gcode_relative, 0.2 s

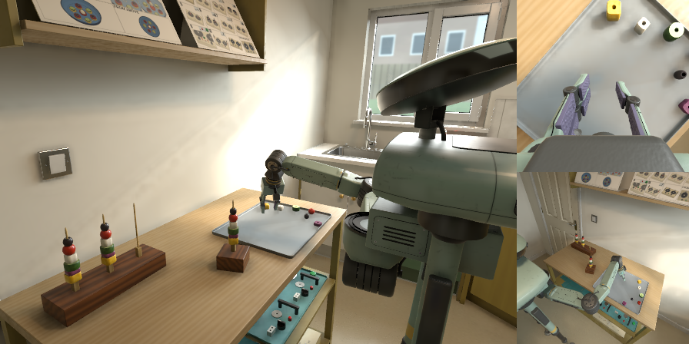R 719 -409 86, 28 -32 -91, -74 -67 0, 44. Base. Camera 126 663 574, 50 -82 -27, -85 -52 1

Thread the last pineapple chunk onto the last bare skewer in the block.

M100 (base) 14.8 -21.5 0.1
